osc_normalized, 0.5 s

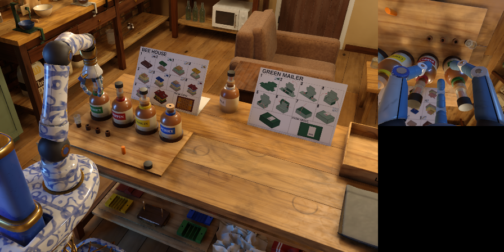R 501 139 233, 1 0 -100, 40 92 0, 42, tips 0 -29 146, 25 15 147, -25 15 147. Base. Camera -624 -884 1118, 72 34 -60, 43 -90 0

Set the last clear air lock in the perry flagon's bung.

[-0.167, 0.568, -0.361, -0.002, 0.002, 0.025, 0.40, 0.000, 0.000, 0.000, 0.000, 0.000, 0.000, 0.000, 0.000, 0.000, 0.000, 0.000, 0.000]
